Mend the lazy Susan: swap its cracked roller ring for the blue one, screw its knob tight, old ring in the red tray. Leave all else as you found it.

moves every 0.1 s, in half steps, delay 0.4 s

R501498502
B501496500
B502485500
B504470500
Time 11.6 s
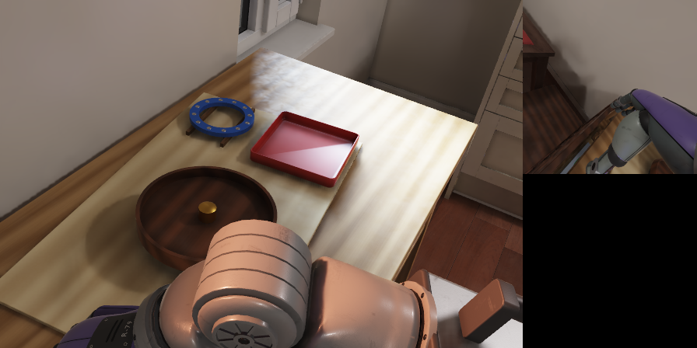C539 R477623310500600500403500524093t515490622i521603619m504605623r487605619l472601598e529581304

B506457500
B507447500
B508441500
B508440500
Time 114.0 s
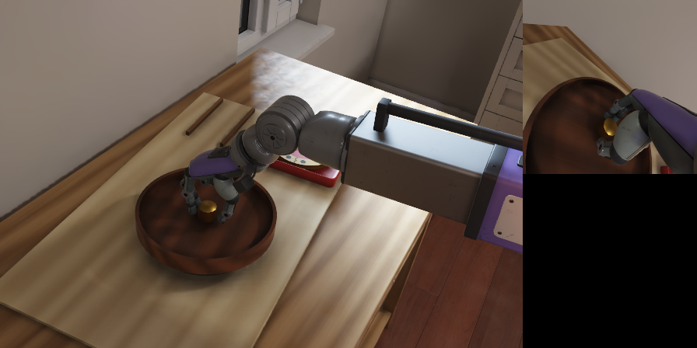C539 R494662422502600501404502528035t515522621i524572623m507573622r492530575l482532566e543610405

R500496500496378501500t500503500i500497500m500497500
R500498500497378500500t500504500i500495500m500496500
R500498500497404500500m500496500
R500496500497448500500t500503500i500495500m500496500
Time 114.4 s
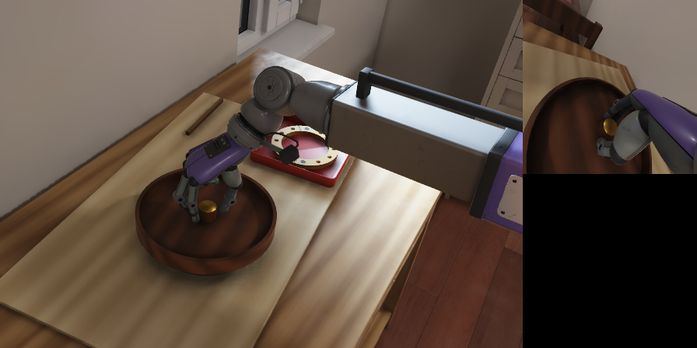C539 R494662423500600501414501448035t515522621i524572623m507573622r492531578l482532570e536610424

Rt500503501i500495500m500496501
Rt500503501i500499500m500496501
R503498500t500502500i499497500m500499500
Rt501510496i499493498m499496497r500499497l501500499
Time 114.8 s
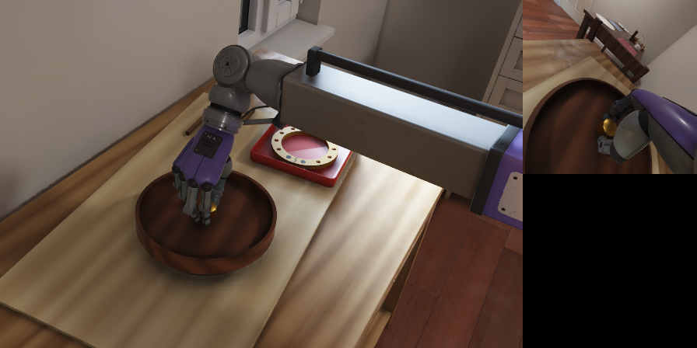C539 R494662423499600500463500407026t515526621i524568623m507568622r492531578l482532570e522610435

Rt502517493i498489497m499492496r500499496l501499496
Rt502513495i499491498m499493497l502499496
R503498500t502514496i498490498m500493498r500499496l502499496
Rm500493498r500499496l502500496
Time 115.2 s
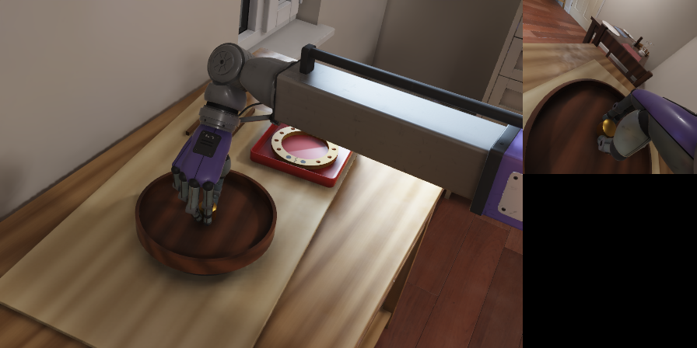C539 R494662423500600500464500407024t515527622i524566623m506567623r492531578l482532570e521610435

Rt502514496r500499496l501499496
Rt502515496i499489498m500492498r500499496l501499496
Rt502515495r500499496l500499496
R503498500502508499500t502516495m500492497r500499496
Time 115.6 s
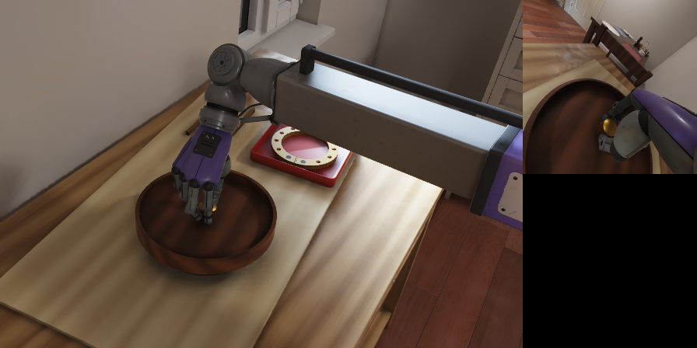C539 R494662423500600500464500407022t515529621i524566623m506566622r492530573l484531564e521610435

R503498500502546499500t502518493i498488497m500491496r500499496
R503498500500588500500t502520493m500490496r500499496l500501499
R503498500500614500500i497488497m500491496r500500496l500501499
R503498500501622502500t503519493l500501499
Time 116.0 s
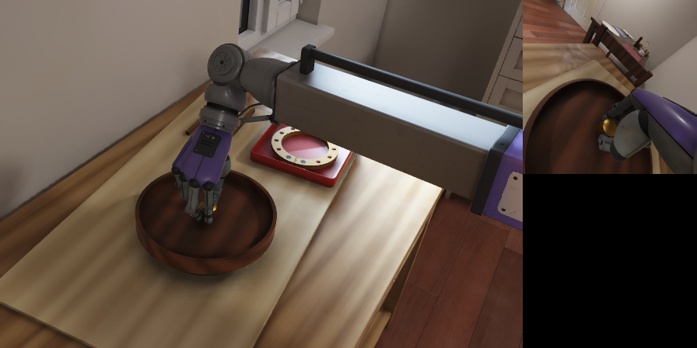C539 R494662422500600500462500408021t515529622i525565623m506565623r492529569l484530559e521610435

R503498500503622500500
R506498501503622500500
R503498500503622500500t504519493r500501497
R503498500504622502500
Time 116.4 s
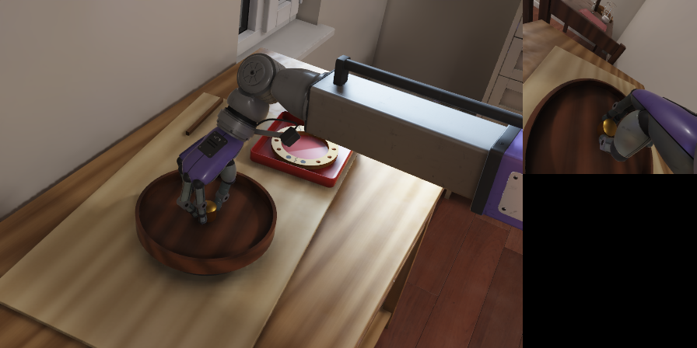C539 R494662423501600499412501453021t514529621i524565623m506565622r492528566l483531557e536610424

R503498500504618502500
R503498500503616500500
R503498500503618500500
R503498500502620499500
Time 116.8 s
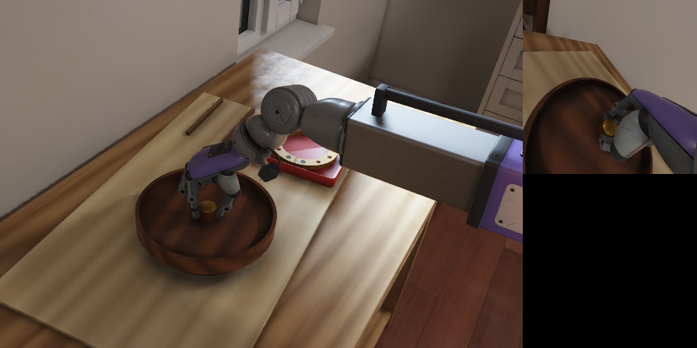C539 R494662423501600499406501534021t515529621i524566623m506565622r492529564l483531557e543610404

R503498500502622499500
R503498500502622499500
R501498502503620498500
R501498502500616497500t501515495i498489498m500493498
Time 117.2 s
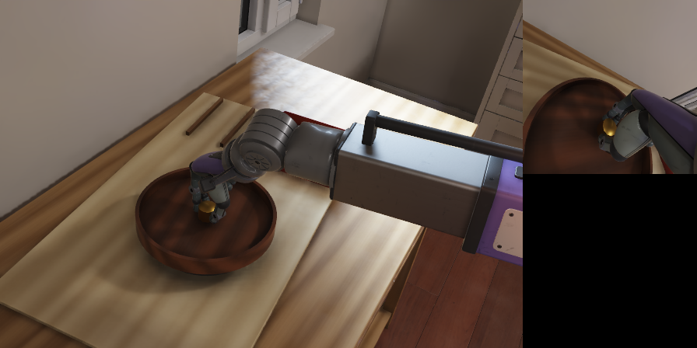C539 R494662423500600499460501591021t515529621i524566623m506565622r492529564l483531557e532610389

R501498502500584497500t500506498i499496499m500498499r500500499
R503498500500544497500t501500500i500501500m500501500r500500501l501500500
R503498500499510498500i500502500m500501500r499500500l499500500
R502498499499490498500t502501500i500502500m500501500r500500499l499500500
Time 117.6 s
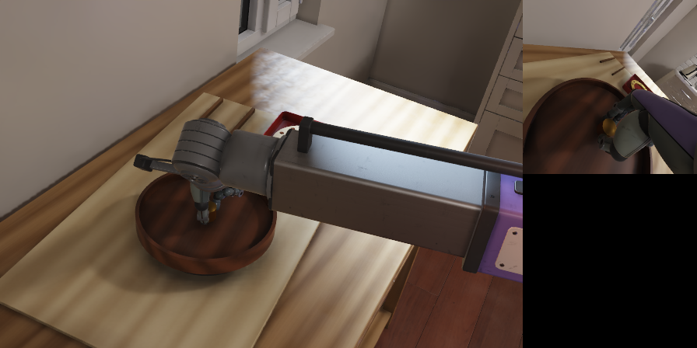C539 R494662423499600500540500592021t515528621i524565623m506564622r492529564l483531557e511610387

R500500500499450498500t501500500i500502500m500502500r500500499l500500501
R503500500500410500500t501499500i500503500m500503500l501500500
R503498500498386501500t500495499i500507499m500507500r500500503l501500502
R503496500498378501500t500494500r499501506l500500508
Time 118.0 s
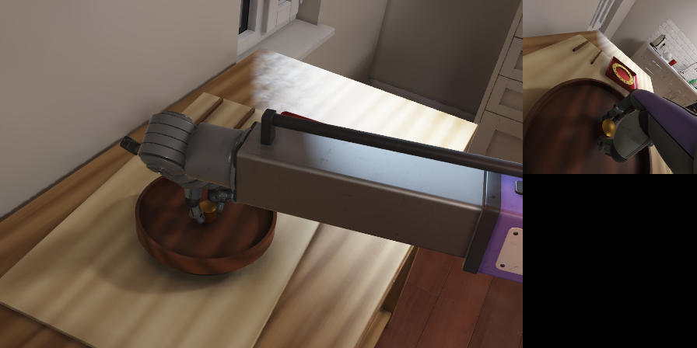C539 R494662423500600500555500584025t515526622i524566623m507566622r492529564l482531556e506610389

R503496500500378503500t499496500i500504499m500504500l500500506
R504496499501378504500t499499501m500501501r500499506l500501509
R503496500501380504500i499499500r500500506l500501505
R501496502500384503500t500501500l500501505
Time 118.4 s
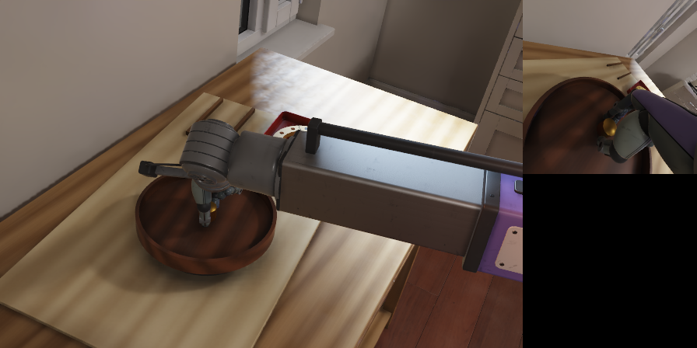C539 R494663423501600499488501599034t516523621i524572623m507572622r492529567l483531559e524610387

R502496503500384503500t500501500
R502496503498380504500r499501502l500501502
R502496503498380504500l500501502
R500496503497378502500r500501502l500501502
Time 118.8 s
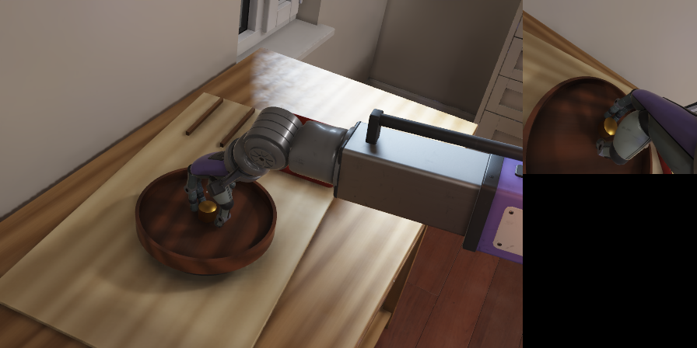C539 R494663422502600500419502559036t515521622i524573623m507573623r492529575l482531567e540610397

R498496501497378502500r500501501
R500496503497378502500t500501500i500501500m500498500l500500502
R501496502497380502500t500505500i500498500m500495500
R501496502497382500500i500497500m500494500
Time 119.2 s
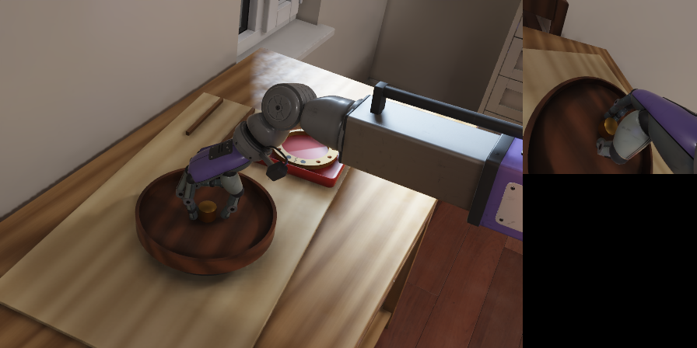C539 R495663422501600501402502481035t515522622i523573623m507573623r491530577l482532569e541610416

R500496500497414500500t500505500m500494500
Rt500505500i500497500m500499500
R503498500499490498500i500497500
Rt500499500
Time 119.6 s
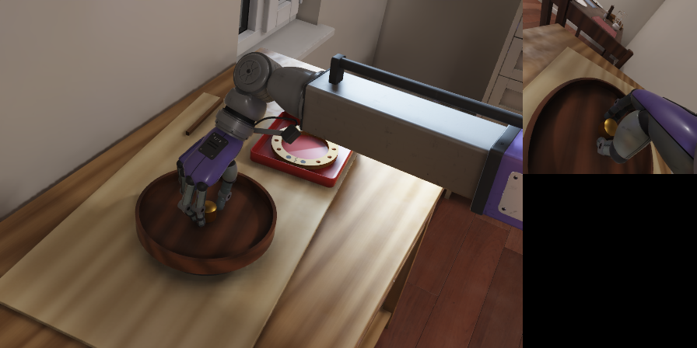C539 R495662423499600501447501415029t515526622i523571623m507569623r491531578l481532570e526610433

R500498500i500497500
Ri500497500
Ri500497500
R500498500t500506499i500499500m500496499l501500500
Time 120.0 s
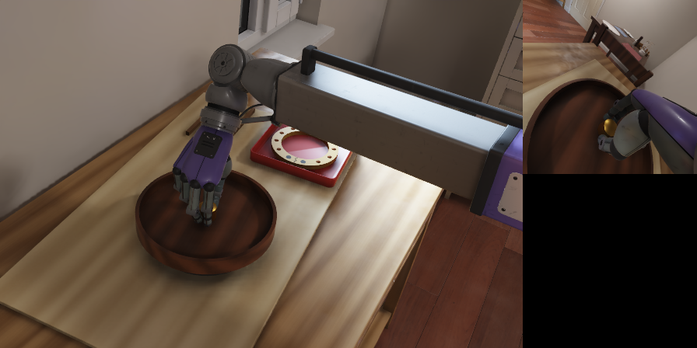C539 R494662423500600500464500407025t515528622i523568623m507569624r491531578l481532570e521610435

Rt501511497i500497499m500493498r500499496l501499497
Rt501511497l502499496
Rt501512497i499496499r500499496
R502496499t501513496i499495499m499493497r500499496l502500496
Rt501514495i499494499m499492497r500499496l502500496
R502496499500518500500t501515495i499493499m499491497r500499496
R500496500500560500500r500499496l501499496
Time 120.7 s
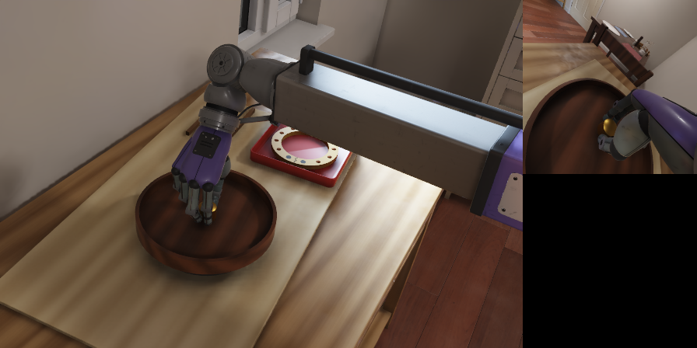C539 R494662423500600500463500407023t515529622i524566623m507567623r491530575l482531567e521610435

R502498499500598500500r500499496l500499496
R502498499501616502500t501516495i499493498r500499496
R502498499501620502500t501518494i499492498m500491497r500499496l500500498
R502498499501620502500t501520493i498491498m500490496r500500496l500501498
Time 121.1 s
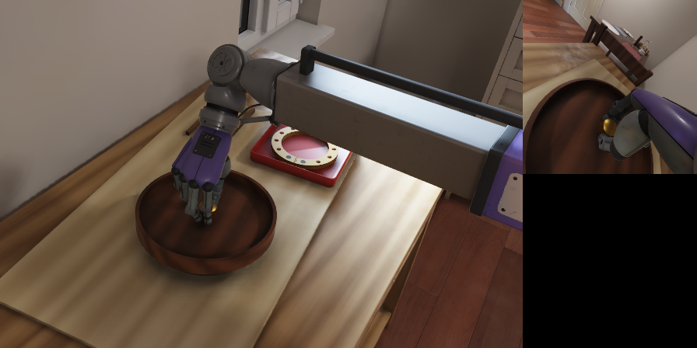C539 R494662423501600500456500410022t515529622i524566623m506567623r492529572l484531563e525610433

R502498499501622502500t502521492m500489496r500500496
R502498499503622500500
R502498499503620500500r500500497
R502498499503618500500
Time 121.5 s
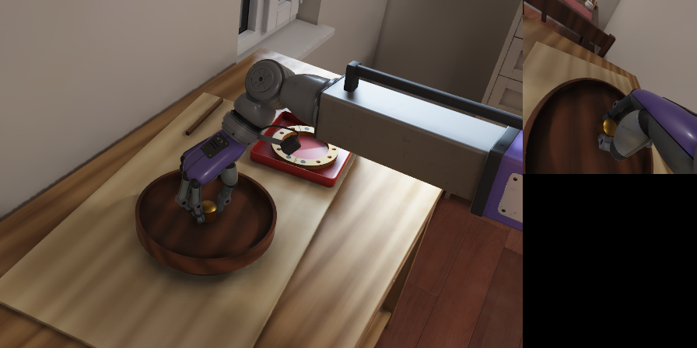C539 R494663422501600499405501468021t515529622i524565623m506566623r492528568l483530558e540610418

R500498500503616500500
R500498500503618498500
R501498502503618498500
R501498502503620498500
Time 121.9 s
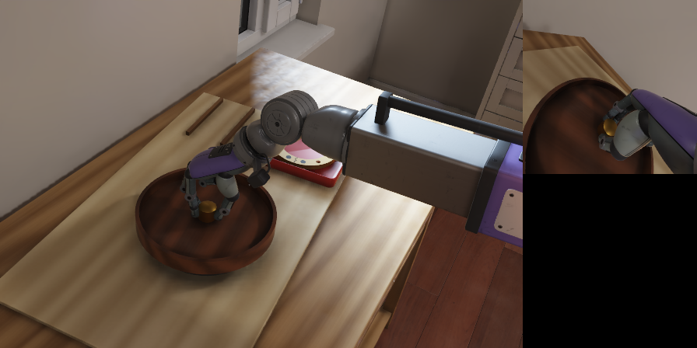C539 R494663422500600498413501549021t515530622i523566623m506566623r492528565l483531557e541610398

R501498502502620496500
R501498502500622497500
R503496500500610497500t501513496i499493499m500493498
R503496500500574497500t500503499i500499499m500498499r500500499
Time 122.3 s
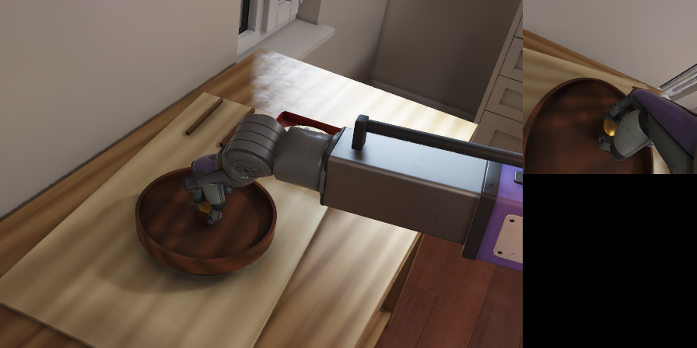C539 R494663422499600499475501597021t515530622i523566623m506566623r492528564l483531557e526610387

R503496500499534496500t500499500i500501500m500501500r500500501
R503496500499504496500r499500500
R502496499499480498500i500501500m500501500r500500499
R502496499500438500500t500500499i500501500m500501500r500500499
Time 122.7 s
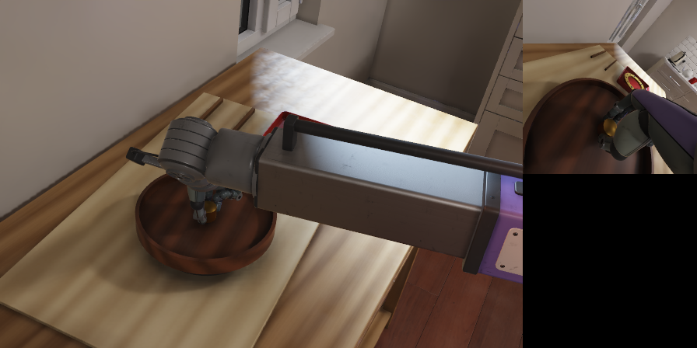C539 R494663423498600500550500586021t515529622i524566623m506567623r492528564l483531557e507610388

R502496499500400500500t500497500i500504500m500504500
R503498500500382500500t500494500i500505500m500505500r500500503l500500505
R503498500500378500500m500504500r500500505
R503498500500380503500t500497500r499502508l500501509
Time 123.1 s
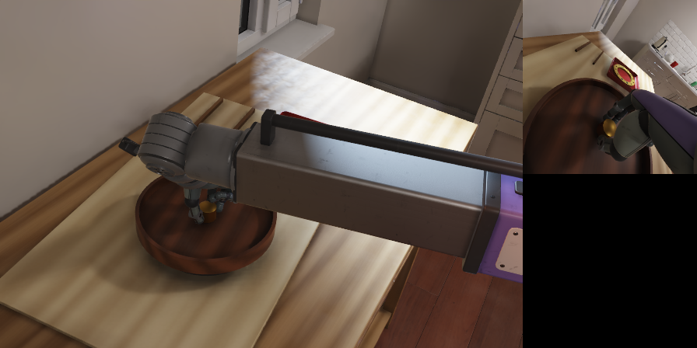C539 R494662422500600500548500588025t515527622i524568623m506568623r492528565l483531557e510610387

R503496500500380503500l500500505
R504496502500382503500r500501504
R504496502500384503500r500501503l500500505
R502496503500382503500r500501503
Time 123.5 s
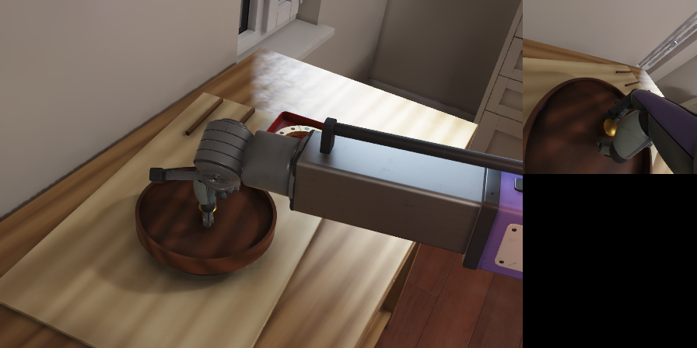C539 R494662422501600499471501596035t515522622i524572623m506573623r492528569l483531561e530610389

R501496504498380504500
R500496503497378502500r500501502l500501502
R501496502497378502500l500501502
R500496500497378502500
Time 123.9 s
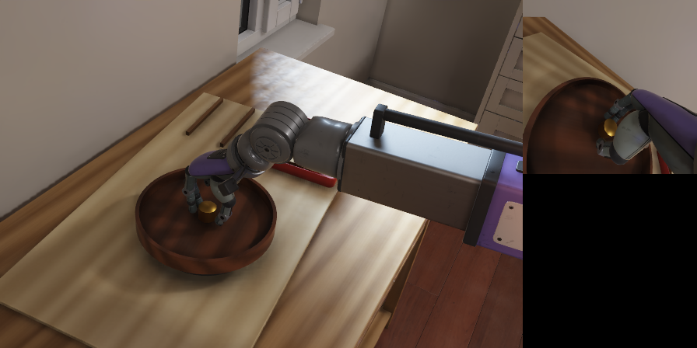C539 R494662422502600500411502546036t515522622i524573623m506573623r492530575l482531567e542610402

R501498502497378502500t500502500i500498500m500497500
R501498502497378500500t500505500i500495500m500494500
R501498502497388500500
R498496501497430500500t500504500i500495500m500494500
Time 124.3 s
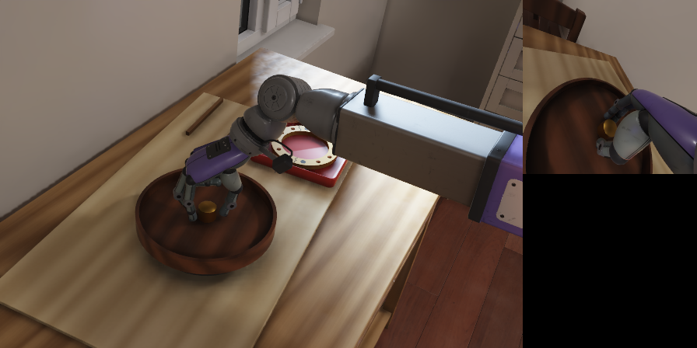C539 R494662422501600501406501465036t515522622i524573623m506573623r492531578l482532570e537610422

Rt500504500i500495500m500494500
R503498500499494498500t499499500i500495500m500494500
R503498500t499500500i500497500m500498500
Rt500509497i499496499m500495497r500499498l500500499
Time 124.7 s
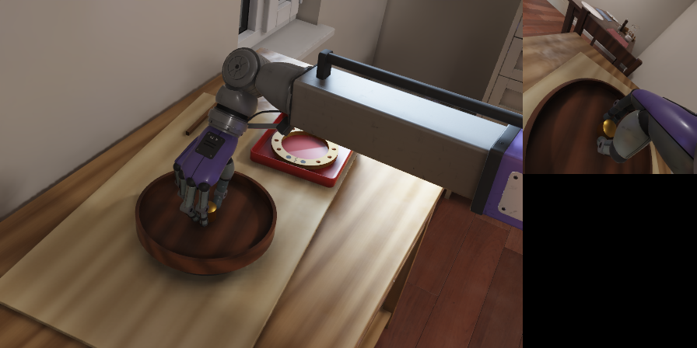C539 R494662422499600501458500409027t515526622i524568623m506568623r492532578l482532570e522610434

R503498500499528498500t502518494i499493498m500492496r500499496l501499497
R503500500500574500500t502523492i498490497m500489495l502499496
R503498500500608500500t502521493r500499496l502499496
R503498500500618500500m499488495r500499496l502500496
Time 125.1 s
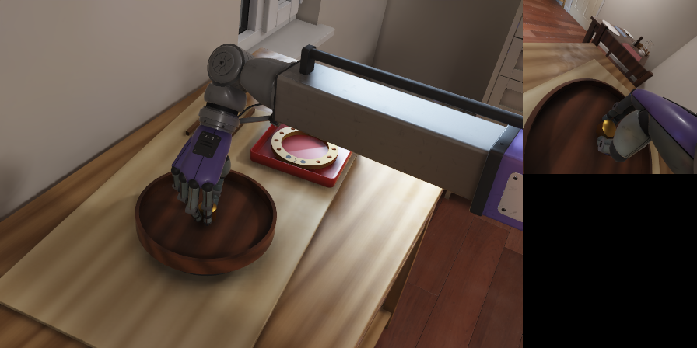C539 R494662422500600500463500407025t515525622i524565623m506565624r492532578l482532570e521610435

R503498500501620502500r500499496l501499496
R503498498503620500500i499490498r500499496l501499496
R504498499503622500500r500499496l500499496
R502498499501620502500t503520493r500499496
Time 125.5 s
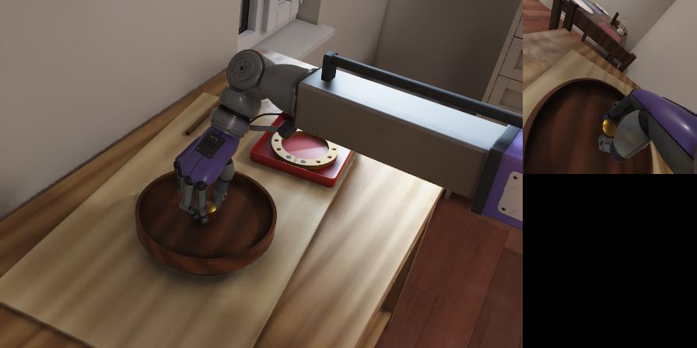C539 R494662423501600500422500438021t515528621i524564623m507565623r492530575l483531565e535610426

R502498499501618502500r500499496
R503498498503616500500r500499496l500501499
R502498499504618499500
R500498497504618499500r500500496l500501499
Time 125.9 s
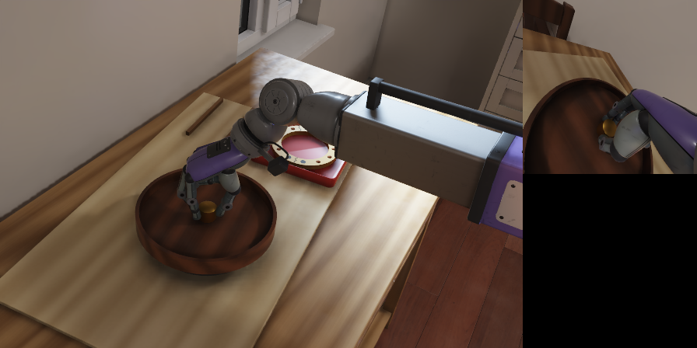C539 R494662423501600499401501516021t515528621i524565623m506565623r492529570l484530560e543610406

R500498497502620499500
R502498499502622499500
R502498499502622499500
R500498500503622498500
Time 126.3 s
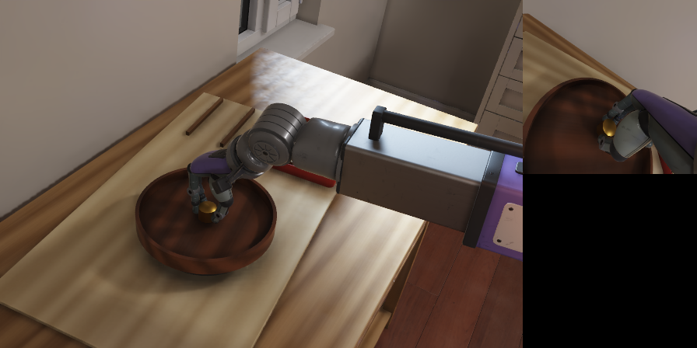C539 R494662423500600499444501583021t515528621i524565623m506565623r492528567l483530558e534610390

R499498498500598497500t501510497i499495499m500494498
R499496498500560497500t500501500i500501500m500501500r500500501
R502498499t501499500r500500501
R502498499499500498500i500501500r500500499
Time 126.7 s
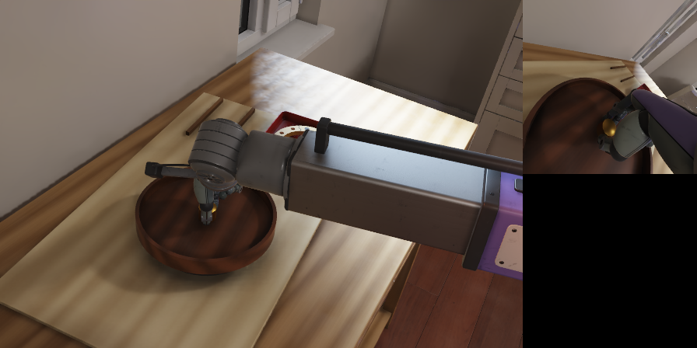C539 R494662423499600500523501597021t516528622i524565623m506565623r492528565l483531557e513610387

R503498500499468498500t501499500m500500499r500500499
R501498502500424500500i500501500m500501500
R503498500500392500500t500495500i500505500m500505500r500500501
R504496499500380500500t499494500i500506500m500506500r500500503l500499504
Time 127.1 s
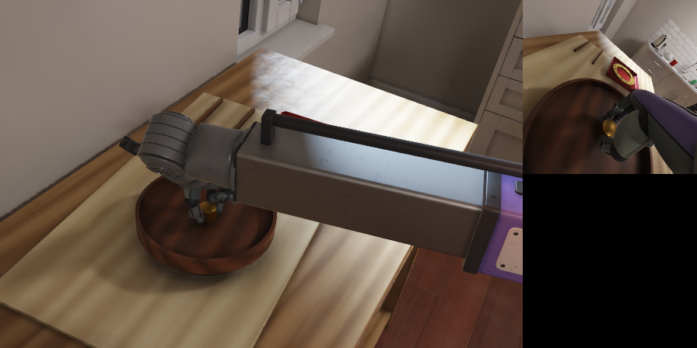C539 R494662423500600500557500582024t515527622i524566623m506567623r492528566l483531557e506610389

R503496500501378502500r499502506l500501509
R503498500500380503500t500499500r499502507l500500506
R503498500500380503500t500501500i499501500r499502505l500501504
R503496500500382503500r500501504l500500502
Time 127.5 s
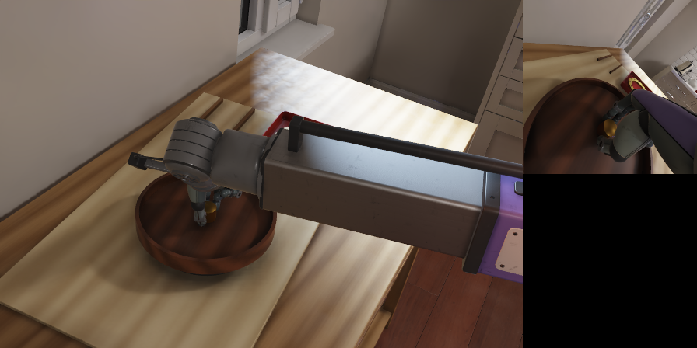C539 R494663423501600499506501600030t516524622i524569623m506569623r492528566l483531558e522610386

R502496503500384503500r500501503l500501502
R502496503498382504500r500501503l500501502
R501496502498380504500r500501502l500502505
R501496502497380502500r500500502
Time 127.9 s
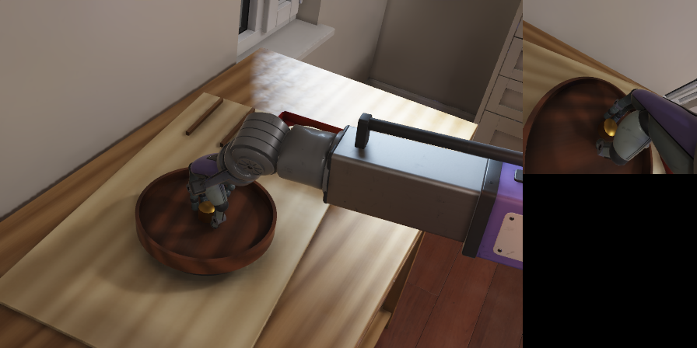C539 R494663422502600500431501572036t515522622i524573623m506573623r491530574l483531564e539610396

R500496503497378502500
R500496503497378502500
R500496500496378501500t500503500i500496500m500497500l500500501
R501496502497378500500t500505500i500494500m500495500
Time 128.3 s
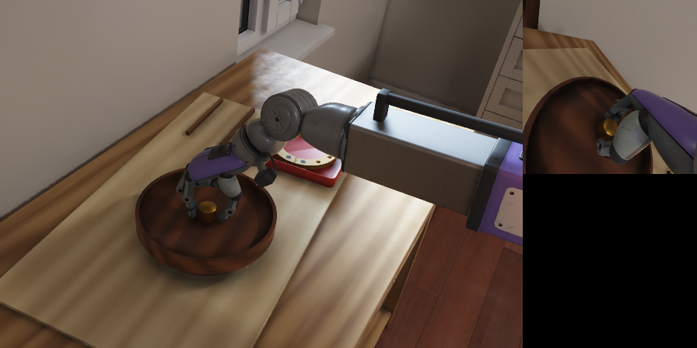C539 R494663422501600501400501499036t515522622i523573623m506573623r492531577l483532568e542610414

R501496502497400500500i500493500
R501496502497442500500t500504500i500493500m500495500
Rt500504500i500493499m500495500
Rt500499500i500498500m500495500
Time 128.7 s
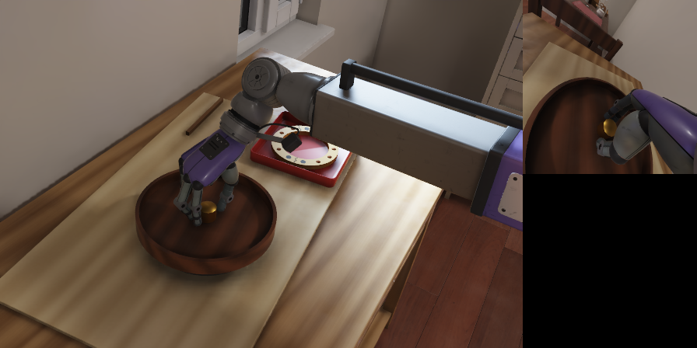C539 R494663422500600501433501426033t515523622i523571623m506572623r492531579l482533570e528610432

Rt500502499i500496499m500499499
R501498502499506498500t501511497i499492499m500496498r500499497l500500499
R503498500500542500500t502520493i498488497m500492496r500499496l501499496
R502498499502586499500t502521493i498488497m499491496
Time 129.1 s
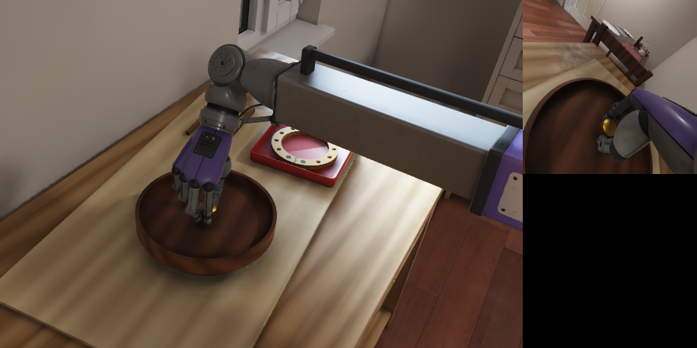C539 R494662423499600500464500407024t515526622i524566623m506566623r492531579l482532570e521610435

R502498499500614500500i498487497m499490497r500499496l502499496
R502498499501620502500t503523492i498486497m499489496r500499496l501499496
R503498500501620502500t503525490i497485496m500488496r500499496
R503498500501620502500t504527489i497484496m500487495r500499496l501499496
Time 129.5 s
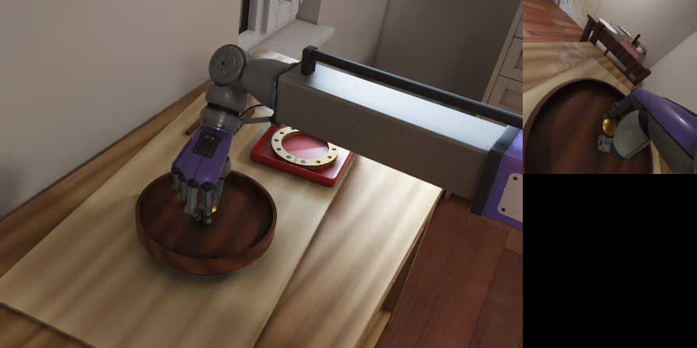C539 R494662423500600500448500415022t515528621i524565623m507565622r492530576l483532568e528610432

R503498500501622502500r500499496l501500496
R503498500503622500500r500499496
R503498500503618500500r500499496l500500497
R502498499503616500500r500499496l500500498
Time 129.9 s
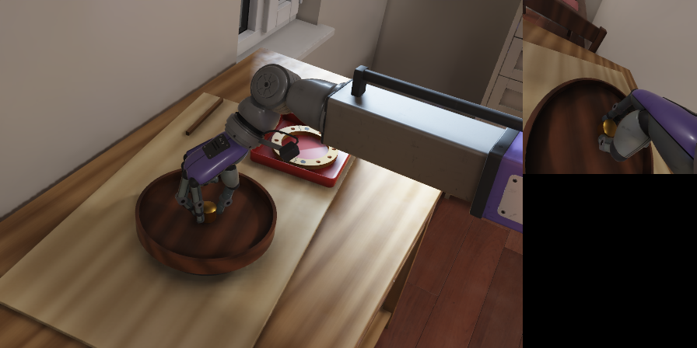C539 R494663422501600499402501480021t515529621i524564623m506565622r492529572l483531563e542610415

R502498499503618500500
R503498500503620498500r500500497l500501499
R503498500503622498500
R503498500503620498500
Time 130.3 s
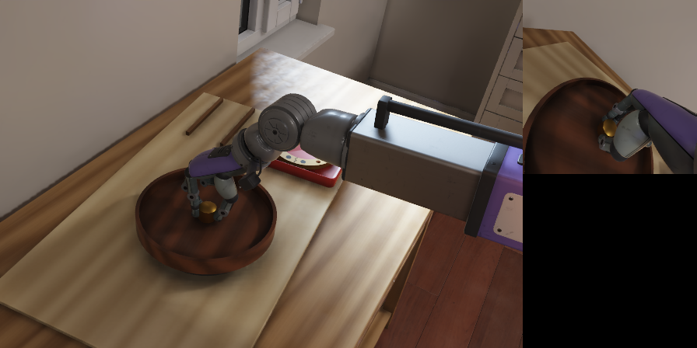C539 R494663422500600498419501559020t515529622i524564623m507565622r492528568l484531559e540610396

R503498500502620499500r500501498
R502498499500618497500t503524491i497487497m499489496
R502498499500588497500t501510497i499495499m500496498r500500499
R502498499500548497500t500499500i500501500m500501500r500499501
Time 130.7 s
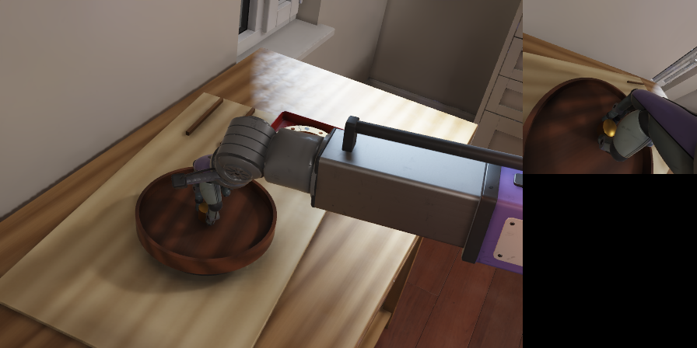C539 R494663423499600499488501599020t515528622i524563623m507565622r492528566l483531557e522610386

R502498499500512497500
R502498499499492498500i500501500m500501500
R502498499500454500500t501500500
R503498500500414500500t500498500i500502500m500502500
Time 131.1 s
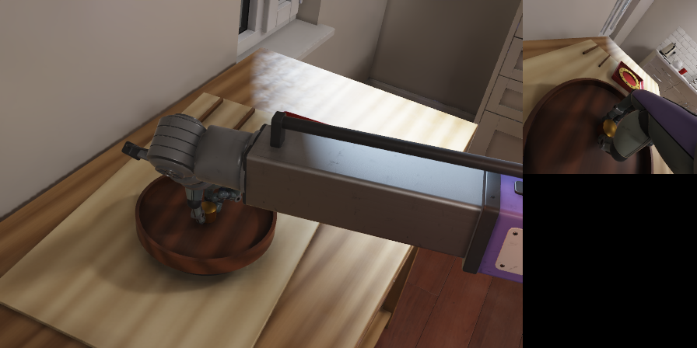C539 R494663423499600500554500584021t515528622i524564623m506565622r492528565l483531557e506610389

R503498500500388500500t500494500i499506500m500506500r500501502l500500502
R503498500500380503500i499510499m500508500r500500503l499500504
R503498500500378503500t500497500i499507499m500505500r499502506l499500509
R503496500500378503500i500502499m500501500r499501506l499500505
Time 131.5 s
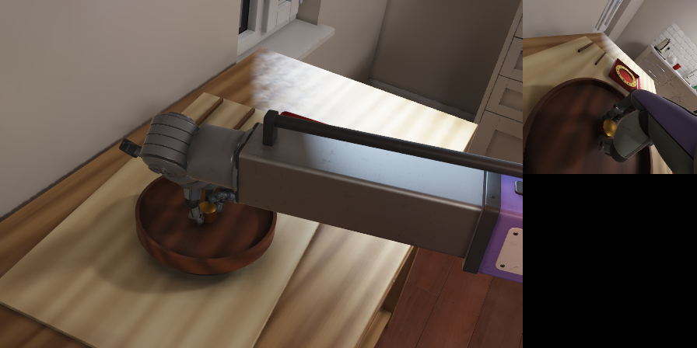C539 R494663423500600500540500592025t516526622i525566623m507567623r492528566l483531557e513610387

R501496502500380503500t500501500i500499500r500501504l500500506
R502496503501384504500r500501503l500501503
R502496503501382504500r500501503l500501504
R502496503498380504500i500499500
